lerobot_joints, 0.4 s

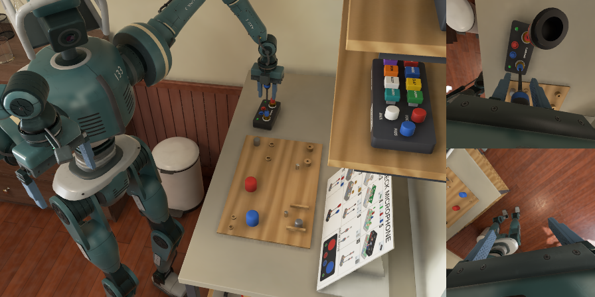R joints -8 131 42 110 -41 98 -138, 321 -265 534, 0 0 -100, 0 -100 0, 110. L joints -13 119 -51 97 -45 31 -103, 232 605 148, 0 0 -100, 96 29 1, 41. Torso joints 498. Base. Camera 931 -518 1152, -46 55 -69, 80 59 -6
{"right_j1.pos": -8.0, "right_j2.pos": 131.2, "right_j3.pos": 41.7, "right_j4.pos": 109.8, "right_j5.pos": -41.0, "right_j6.pos": 98.5, "right_j7.pos": -137.6, "right_grip.pos": 100, "left_j1.pos": -12.7, "left_j2.pos": 119.2, "left_j3.pos": -50.8, "left_j4.pos": 97.4, "left_j5.pos": -45.0, "left_j6.pos": 31.1, "left_j7.pos": -103.5, "left_grip.pos": 37, "t1.pos": 497.6, "forward.pos": 0.0, "left.pos": 0.0, "turn_left.pos": 0.0}

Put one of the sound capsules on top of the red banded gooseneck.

{"right_j1.pos": -8.0, "right_j2.pos": 131.0, "right_j3.pos": 41.7, "right_j4.pos": 109.9, "right_j5.pos": -41.1, "right_j6.pos": 98.5, "right_j7.pos": -137.6, "right_grip.pos": 100, "left_j1.pos": -9.2, "left_j2.pos": 121.9, "left_j3.pos": -52.6, "left_j4.pos": 98.7, "left_j5.pos": -43.4, "left_j6.pos": 33.3, "left_j7.pos": -104.7, "left_grip.pos": 37, "t1.pos": 497.6, "forward.pos": 0.1, "left.pos": 0.0, "turn_left.pos": 0.0}
